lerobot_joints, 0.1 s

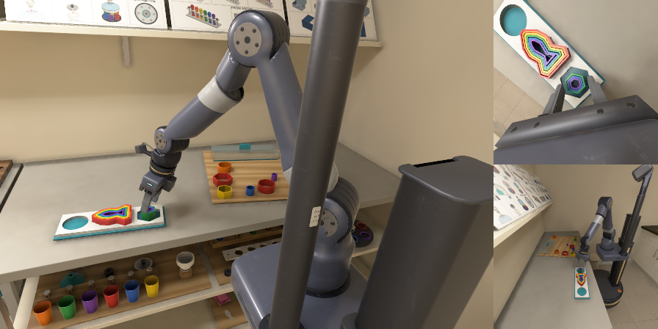R joints -40 36 98 11 27 -24, 421 328 57, 20 28 -94, 82 -58 1, 46. Torso joints 514. Base. Camera -360 388 558, 82 -37 -44, -38 -92 7
{"j1.pos": -40.0, "j2.pos": 36.0, "j3.pos": 98.0, "j4.pos": 10.9, "j5.pos": 26.6, "j6.pos": -23.8, "grip.pos": 42, "t1.pos": 513.9, "forward.pos": 0.0, "left.pos": 0.0, "turn_left.pos": 0.0}

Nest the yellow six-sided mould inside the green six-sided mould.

{"j1.pos": -37.4, "j2.pos": 34.0, "j3.pos": 98.1, "j4.pos": 9.7, "j5.pos": 30.7, "j6.pos": -23.0, "grip.pos": 42, "t1.pos": 513.9, "forward.pos": 0.0, "left.pos": -0.1, "turn_left.pos": 0.0}
